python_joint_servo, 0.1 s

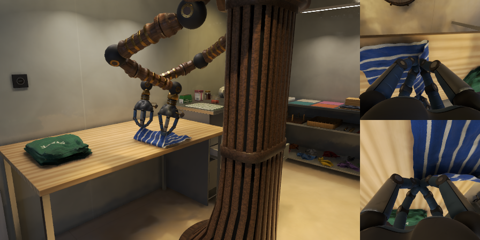R joints 16 66 -105 71 79 -60 -76, 690 62 892, -3 21 -98, -70 69 17, 1, tips 0 -13 174, 12 1 173, 0 8 171, -8 -3 171. L joints 23 71 -127 113 50 -80 61, 463 62 891, 14 20 -97, -71 70 5, 0, tips 0 7 180, 14 -5 181, 2 -11 183, -11 1 184. Torso joints 544. Base. Camera -670 1101 1319, 68 -70 -22, -72 -69 0
right.servo_j([0.278, 1.156, -1.834, 1.244, 1.377, -1.042, -1.332])
right.gripper.move(0.001)
right.move_thumb(0.000, -0.013, 0.174)
right.move_index(0.012, 0.001, 0.173)
right.move_middle(0.000, 0.008, 0.171)
right.move_ring(-0.008, -0.003, 0.171)
left.servo_j([0.396, 1.245, -2.221, 1.975, 0.880, -1.391, 1.059])
left.gripper.move(0.000)
left.move_thumb(0.000, 0.007, 0.180)
left.move_index(0.014, -0.005, 0.181)
left.move_middle(0.002, -0.011, 0.183)
left.move_ring(-0.011, 0.001, 0.184)
torso.move(0.544)
base.move(0.000, 0.000, 0.000)

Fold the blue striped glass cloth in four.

right.servo_j([0.340, 1.161, -1.851, 1.284, 1.400, -1.015, -1.366])
right.gripper.move(0.000)
right.move_thumb(0.000, 0.008, 0.159)
right.move_index(-0.019, 0.000, 0.149)
right.move_middle(0.000, -0.019, 0.150)
right.move_ring(0.019, 0.000, 0.150)
left.servo_j([0.327, 1.239, -2.191, 1.937, 0.919, -1.432, 1.071])
left.move_thumb(0.000, -0.029, 0.152)
left.move_index(-0.038, 0.000, 0.138)
left.move_middle(0.000, 0.041, 0.137)
left.move_ring(0.048, 0.000, 0.137)
